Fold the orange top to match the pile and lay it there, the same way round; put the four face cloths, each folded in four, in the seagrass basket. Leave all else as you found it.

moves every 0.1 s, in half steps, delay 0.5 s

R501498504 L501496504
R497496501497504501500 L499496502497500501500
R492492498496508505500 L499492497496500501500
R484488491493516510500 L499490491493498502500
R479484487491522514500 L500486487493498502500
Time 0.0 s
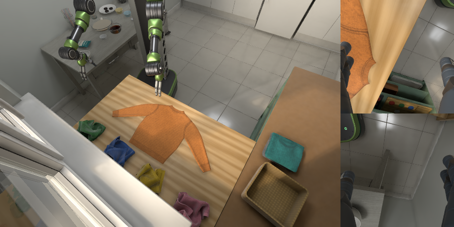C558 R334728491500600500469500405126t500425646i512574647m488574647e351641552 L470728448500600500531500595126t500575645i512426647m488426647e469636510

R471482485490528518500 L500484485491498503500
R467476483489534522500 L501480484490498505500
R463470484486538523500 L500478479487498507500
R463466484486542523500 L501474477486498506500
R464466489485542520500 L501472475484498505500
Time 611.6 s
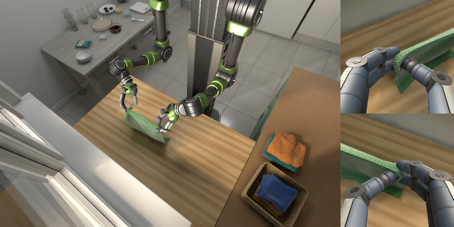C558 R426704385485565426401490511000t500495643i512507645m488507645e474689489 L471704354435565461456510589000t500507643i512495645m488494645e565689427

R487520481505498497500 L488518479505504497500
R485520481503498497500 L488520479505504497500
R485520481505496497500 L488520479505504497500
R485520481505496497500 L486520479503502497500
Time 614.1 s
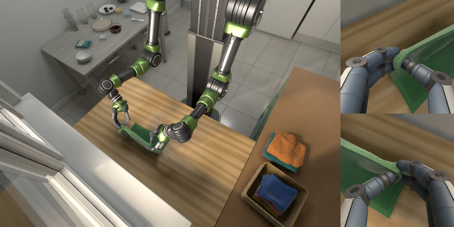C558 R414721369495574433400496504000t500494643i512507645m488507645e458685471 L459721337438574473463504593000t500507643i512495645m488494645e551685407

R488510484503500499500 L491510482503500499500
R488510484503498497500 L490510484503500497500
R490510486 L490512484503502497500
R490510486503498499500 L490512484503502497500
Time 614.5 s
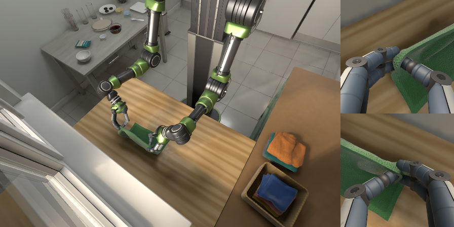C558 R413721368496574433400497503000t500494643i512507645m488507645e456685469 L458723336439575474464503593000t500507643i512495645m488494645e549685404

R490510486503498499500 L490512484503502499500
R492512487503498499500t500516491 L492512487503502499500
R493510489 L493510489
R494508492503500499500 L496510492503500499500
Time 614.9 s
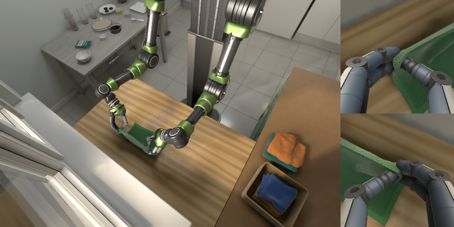C558 R411723365497575434400498502000t500494643i512507645m488507645e453683466 L456724333439576475464502593000t500507643i512495645m488494645e547683401

R495506494 L498506493
hold
hold
hold
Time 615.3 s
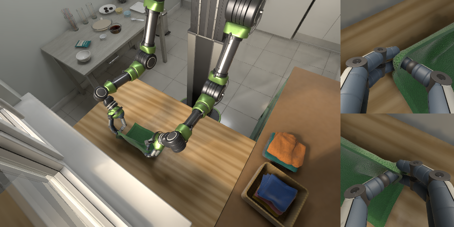C558 R409725362498576435400499501000t500494643i512507645m488507645e450681463 L454727330440577477466501594000t500507643i512495645m488494645e544681397

hold
R506498502 L507498504
R511498504 L511498506
R515498507499498502500 L517498507498502499500
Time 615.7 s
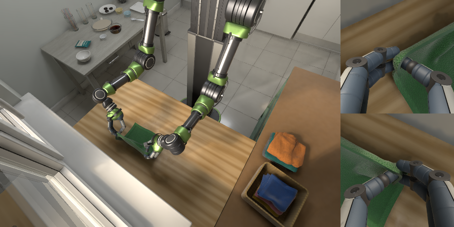C558 R408727361499577436400499501000t500494643i512507645m488507645e449680461 L453728329441577478466500594000t500507643i512495645m488494645e543680395

R515500511 L518498510
R514500515497498503500 L519496514496502501500
R515502517 L517496518
R517502520497500503500 L518498522496500501500
R516502522498498506500 L519498525496502501500
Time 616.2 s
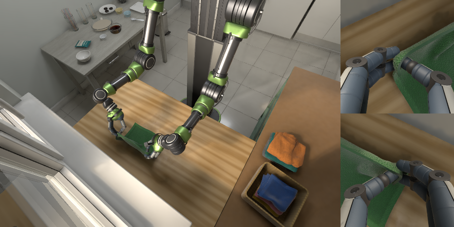C558 R409727361499577436400499501000t500494643i512507645m488507645e449680461 L454728329441578478466500594000t500507643i512495645m488494645e543680395

R517504524498498506500 L521498527493502502500
R519506527498498506500 L523500528
R519508527496498505500 L524502531493502502500
R519508527496498505500 L522504530
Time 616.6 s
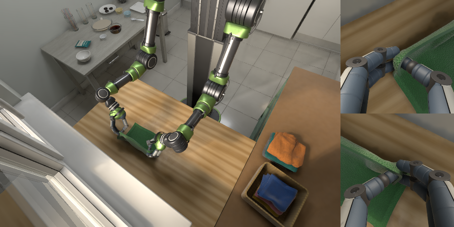C558 R411728363498576435400498500000t500494643i512507645m488507645e452682463 L457728331441577477467502594000t500507643i512495645m488494645e545682398

R517510526496498505500 L522508530494502500500
R517510526496498505500 L520508529494502500500
R517512526 L522512530494502500500
R517514526498500506500 L520510529493502502500
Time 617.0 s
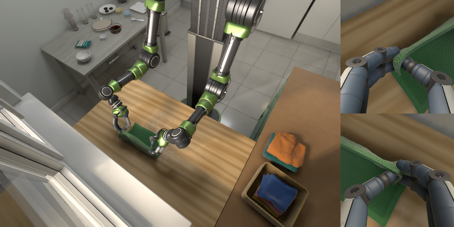C558 R414728366497576435400495499000t500494643i512507645m488507645e455684467 L460728335440576475468505594000t500507643i512495645m488494645e549684403

R516516524498498506500 L520514529
R516516524496498505500 L518514529495500503500
R514518523496498505500 L519516527493500502500
R514518523496498505500 L519518527493502502500
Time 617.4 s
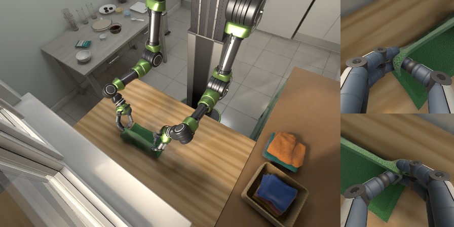C558 R417730370495574433400492498000t500494643i512507645m488507645e459686472 L463729340439575473469508595000t500507643i512495645m488494645e553686408

R514518523498498506500 L517520526494502500500
R514520523498498506500 L517520526494502500500
R512520523496498505500 L516522524494502500500
R512522523496500505500 L516522524493502502500
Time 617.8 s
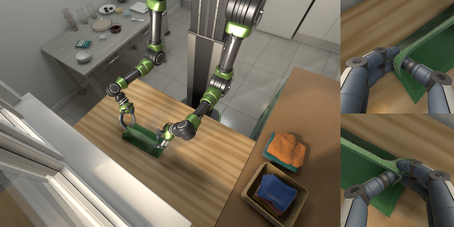C558 R419733374494573432401489497000t500494643i512507645m488507645e463687476 L466732345438573471469511594000t500507643i512495645m488494645e556688414

R510522520496498505500 L514524521493502502500
R510524520498498506500 L516526524
R509526518498498506500 L514526521494502500500
R509526518498498508500 L512528521494502500500
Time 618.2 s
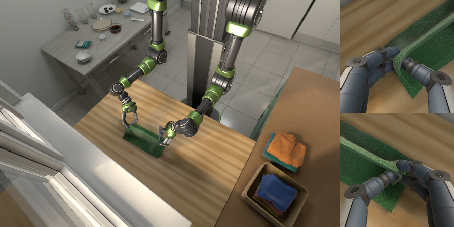C558 R422736378492572431401486497000t500494643i512507645m488507645e466688480 L469735349438572469470515594000t500507643i512495645m488494645e560689419

R507526517 L511528518493502502500
R508524515496498505500 L510528516
R507522513496500505500 L508526513496500501500
R505520512 L507522511496500501500
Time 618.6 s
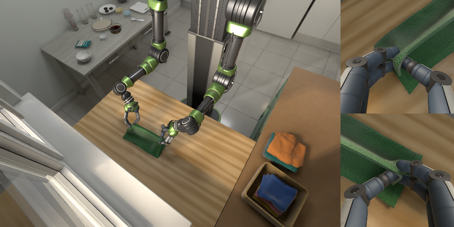C558 R423740381491570429402483496000t500494643i512507645m488507645e469689483 L471739352437570467471518594000t500507643i512495645m488494645e563689423

R503518511497500503500 L505520510496502501500
R503516509 L505518510496502501500
R501514509499498504500 L503516509
R502510507 L504512508
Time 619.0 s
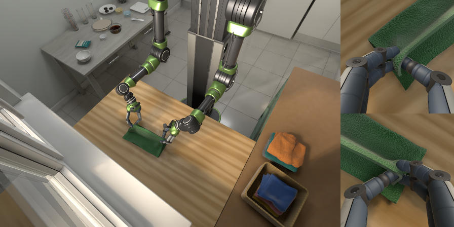C558 R424745383489569428402479495000t500494643i512507645m488507645e471689485 L473744355436569466472521594000t500507643i512495645m488494645e565689426

L503508505497500501500
hold
hold
L502498501500500500500
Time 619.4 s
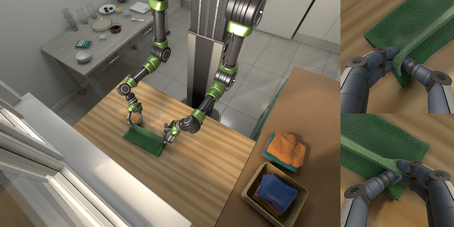C558 R425748385488567427403477495000t500494643i512507645m488507645e472689487 L473748357436568464472523593000t500507643i512495645m488494645e566689427

hold
hold
R496498501t500514493i500488494m500489495 L503498499t500486493i500511494m500511495
R494498500t500505497i500495497m500496498 L504498495t500495498i500503498m500503498
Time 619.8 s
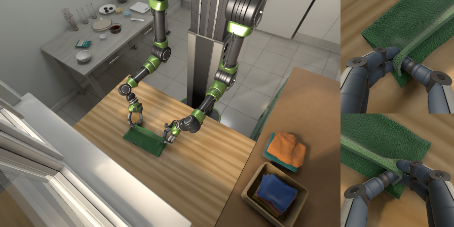C558 R425749385487567427403476495000t500494643i512507645m488506645e472689487 L473749357435567463472524593000t500507643i512495645m488494645e566689428

R491496501t500492502i500505501m500506501 L504496493t500506502i500493501m500493501
R491496501t500490503i500507502m500508502 L504496493t500509503i500491501m500491502
R491496501t500485503i500513502m500514502 L504496493t500515503i500485501m500485502
R491496501t500491502i500507501m500507501 L504496493t500508502i500492501m500492502
R493498502t500491500i500509500m500509500 L503496490t500508500i500491500m500491500
R493496502t500496500i500505500m500505500 L504496493m500496500
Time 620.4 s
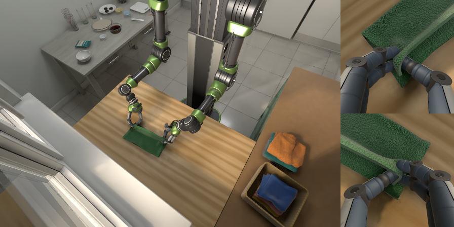C558 R425749385487567427403476495000t500494643i512508645m488507645e472689487 L473749357435567464472524593000t500507643i512494645m488494645e566689428

R496496507m500504500 L508496496
R498494512t500499500 L514494502
R502494521 L518492508
R504492526 L524492512
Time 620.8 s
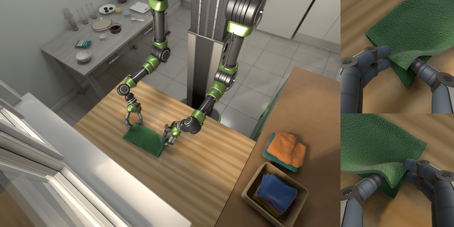C558 R423749385487567427403476495020t500480646i512518647m488518647e471689486 L474749355435567464472524593021t500520646i512482647m488482647e566689427

R504492528 L526492512
R504492528 L526492512
R503492524 L524492512
R502494521 L520492509m500499500
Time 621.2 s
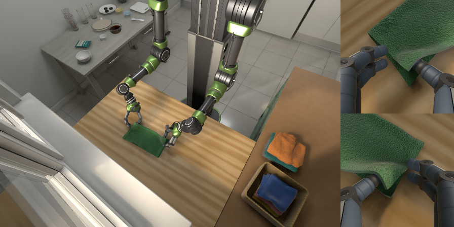C558 R422748386487567427403476495028t500477646i512522647m488522647e471689486 L475748354435567464472524593028t500523645i512478646m488479647e566689427

R500492515503502499500 L518490503503498499500
R498490508506506495500 L516486497507494498500t500501500
R496488501511510493500 L518482491511490497500m500499500
R494484498514512490500t500499500i500501500m500501500 L521476486514486496500t500502500i500499500m500498500
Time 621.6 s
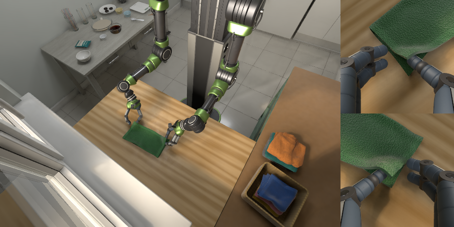C558 R422747390487567427403476495028t500477646i512522647m488522647e473689489 L479747356435567463472524593028t500523645i512478646m488479647e568689430

R492480498516514488500 L524470483516484497500t500501500
R490476497519514487500i500502500 L529466482518482495500t500502500i500498500m500498500
R490476497519516487500t500499500m500501500 L531466480520480496500t500501500
R490476497519516487500t500499500m500501500 L531464480523480495500t500502500i500498500m500499500
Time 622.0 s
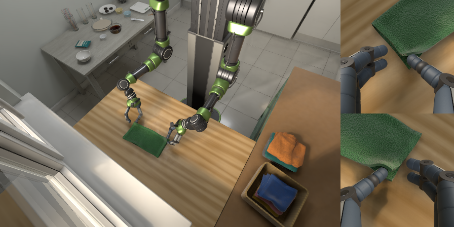C558 R422746393487569429403478496028t500477646i512522647m488522647e475689490 L482745357437568464471522593029t500524645i512478646m488478647e569689432

R490476497519516487500m500501500 L530464478523480495500t500501500m500499500
R490476497521516486500t500499500i500501500m500502500 L530464478521480494500t500501500i500498500m500498500
R490476497521516486500m500501500 L530464478521480494500t500501500
R490476497521518488500t500499500m500501500 L531464480520480496500t500502500i500498500
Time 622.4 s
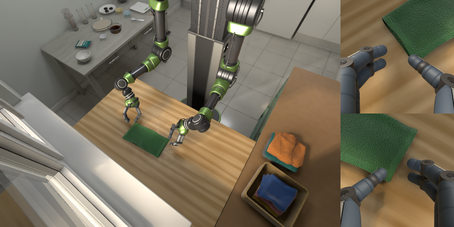C558 R421743392487576437401484502030t500476646i512523647m488523647e473689488 L486741354442573465463514592032t500525645i512476646m488476647e569689432

R490478497519518487500m500501500 L532464479520480496500
R490476497519518487500t500499500i500501500 L530464478520480496500m500499500
R490478497519516487500 L529468480521482494500i500499500
R492480498518514489500 L526470483518484495500t500501500m500499500
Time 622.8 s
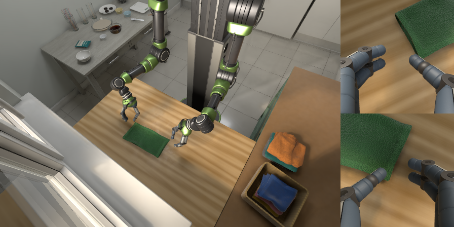C558 R419739392488584447401492510032t500475646i512524647m488524647e470689485 L491735350448579468453504588035t500527645i512474646m488474647e567689430

R492484498514510490500 L522476484514486496500
R494486498511508493500 L516480488511488497500
R498490499506506495500 L510488495
L506492500
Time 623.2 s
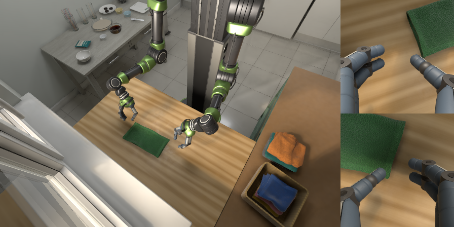C558 R417736391489590458402498519034t500474646i512525647m488525647e466688481 L497730346454584472443495582038t500528645i512473646m488473647e566689427

R501498503
hold
hold
hold
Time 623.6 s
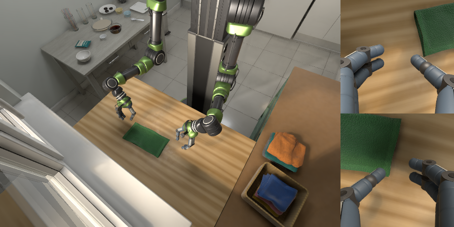C558 R416733391492594466403501525035t500474646i512525647m488525647e463687477 L500726344458587476436490576039t500529645i512473646m488473647e565689424

R500498500503500499500 L503498499t500502500i500498500m500497500
R501498498503502497500 L506496495503498499500
R502498494505504497500 L509494490504496499500i500498500
R502500492506504495500 L510492488505494497500
R501502490506506495500 L513492485507494498500
R501504490508506494500 L516490484507492498500
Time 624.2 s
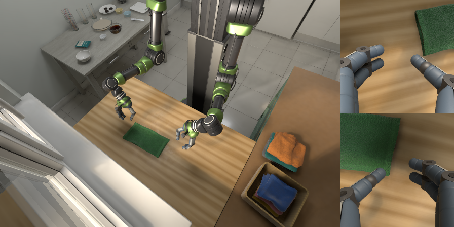C558 R416733391492594467404501527035t500474646i512525647m488525647e462687477 L500725344458588477435489576039t500529645i512472646m488473647e565689424

R502504488508508494500 L518490483509492499500
R502506488510508495500 L519488481509490499500
R502508488510508495500 L519488481509490499500
R502510488511508493500 L519486479509490497500
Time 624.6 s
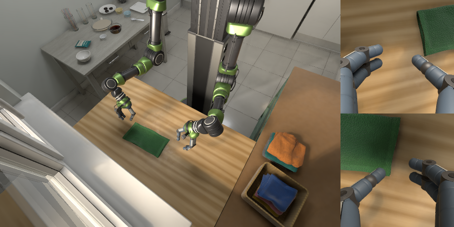C558 R416733390493595469404502528035t500474646i512525647m488525647e461687475 L501725342459588478434488574043t500531645i512471646m488470647e565689422

R502510486509508492500 L521488479509492497500
R502512486509508492500 L519486479509492497500
R502514488509508492500 L519488481509492499500
R502514488510508495500 L519488481509490499500
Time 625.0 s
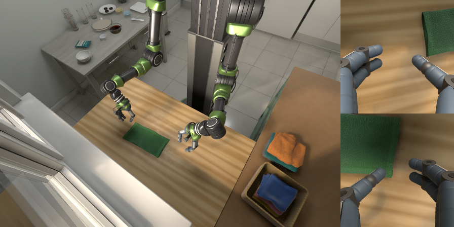C558 R416734388495597474405504532035t500474646i512525647m488525647e459686473 L504723339461590480431486571044t500531645i512470646m488470647e564689420

R504516489510508495500 L519488481509490499500
R504516489510508495500 L519486479509490497500
R502518488509508492500 L519488479509490497500
R502518488509508492500 L519488479509490497500
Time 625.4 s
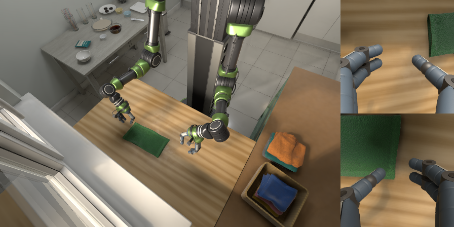C558 R416736386498598480407506537035t500474646i512525647m488525647e457685469 L507722335463591483427483566044t500531645i512470646m488470647e563688416

R500522487509506492500 L519488479509492499500
R502524488508506494500 L519488481509492499500
R501530490508506496500 L519486481509492499500
R501532490508506496500 L518488483509492499500
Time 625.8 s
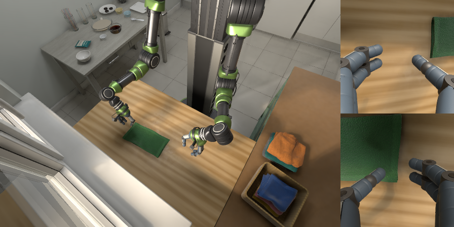C558 R417739384501599486409507541035t500474646i512525647m488525647e455683466 L510720332465593486423480561044t500531645i512470646m488470647e563688412

R502532492 L516490484507492498500
R500530492505504497500 L513490485507492498500
R502526494 L512492489505494497500
R501520496503502499500 L509494492504496499500
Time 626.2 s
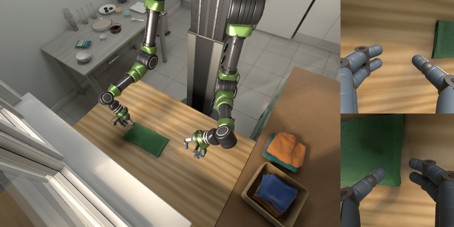C558 R417743382505599491411509545035t500474646i512525647m488525647e452682462 L513718328467594489420478556044t500531645i512470646m488470647e563687408

R501512498501502498500 L506496495503498499500
hold
hold
R501498503500500500500
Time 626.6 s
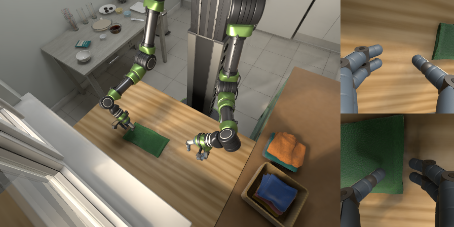C558 R417748380507600495413509548035t500474646i512525647m488525647e450680459 L516716325468595492417476551044t500531645i512470646m488470647e563686404

hold
hold
L501498503
hold
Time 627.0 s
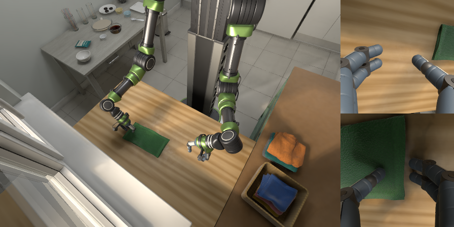C558 R417751379508600496413509549035t500474646i512525647m488525647e449679457 L517716324469595494416476549044t500531645i512470646m488470647e563686402

L501498504
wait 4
R499502502
R501504503
R501506503
R501506503
R501506503
R502506501
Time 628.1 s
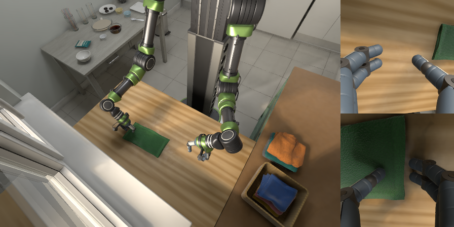C558 R417751379508600496413509549035t500474646i512525647m488525647e449679457 L517716324469595494416476549044t500531645i512470646m488470647e563686402

hold
R501504503
Rt500499500
Rt500501500i500499500m500499500
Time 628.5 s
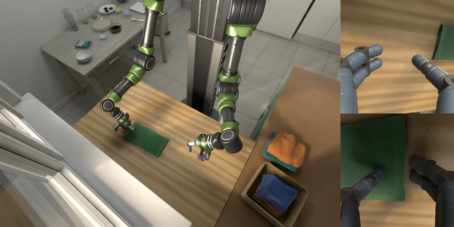C558 R417752379508600496414509549035t500474646i512525647m488525647e449679457 L517716324469595494416476549044t500531645i512470646m488470647e563686402

R502504501i500498500m500498500
R504504499t500504500i500496500m500496500
R507504498t500506498i500495499m500496499
R507504498t500513496i500490497m500491497
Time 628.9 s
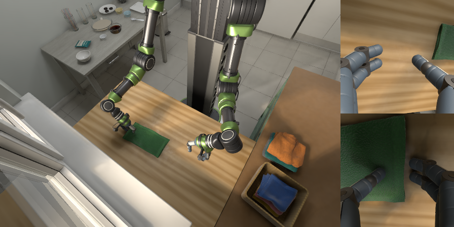C558 R417753379508600496414509549034t500474646i512525647m488525647e449679457 L517716324469595494416476549044t500531645i512470646m488470647e563686402

R506502500t500519493i500485495m500486495
R506502500t500520492i500484495m500484495
R506502500t500515494i500488496m500487496
R507500498t500511496i500491497m500490497
R507502498i500491497
R507502498t500511496m500490497
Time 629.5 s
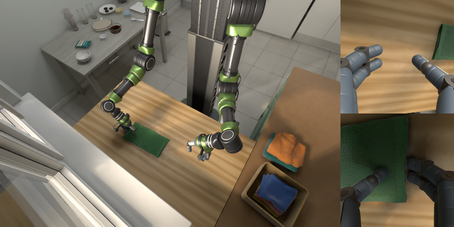C558 R418753378508600496413509549025t500479644i512520646m488520646e449679456 L517716324469595494416476549044t500531645i512470646m488470647e563686402

R507502498i500490497
R507502498m500489497
R509504499t500511495i500489496
R509504499t500512495i500489496m500488496
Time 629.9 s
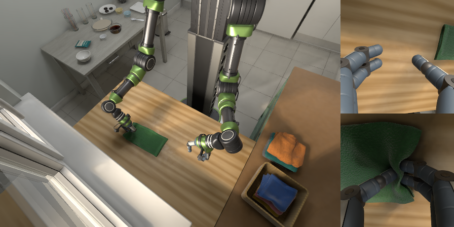C558 R419753378508600496413509549002t500491640i512511643m488511643e450679456 L517716324469595494416476549044t500531645i512470646m488470647e563686402

R508504500
R508502500i500489496
R506504500
Ri500488496m500488495
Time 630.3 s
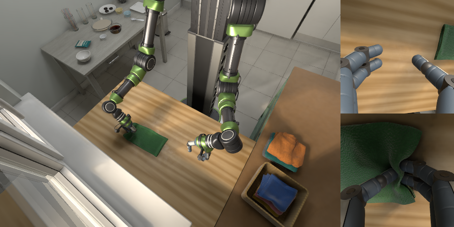C558 R419753377508600496414509549002t500492641i512510644m488511644e450679456 L517716324469595494416476549044t500531645i512470646m488470647e563686402

Rt500513494
R503504503
Rm500487495
hold
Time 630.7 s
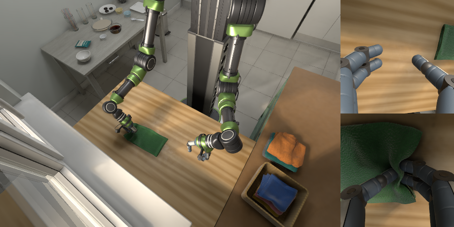C558 R420753377508600496414509549001t500492641i512510644m488511644e450679456 L517716324469595494416476549044t500531645i512470646m488470647e563686402

hold
R506486500501500503500
R511474499504500508500i500488495
R516462495505500510500
R517456493505500512500
R520456490505500512500i500488495
R522458490505500510500 L501498503
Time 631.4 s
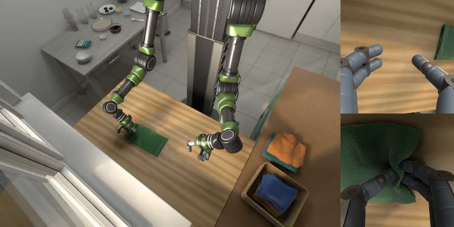C558 R421753377508600496413509549001t500492642i512510644m488511645e450679456 L517716324469595494416476549044t500531645i512470646m488470647e563686402

R524460489505500510500
R527462488505500510500
R529464486503500511500
R530466484503500511500
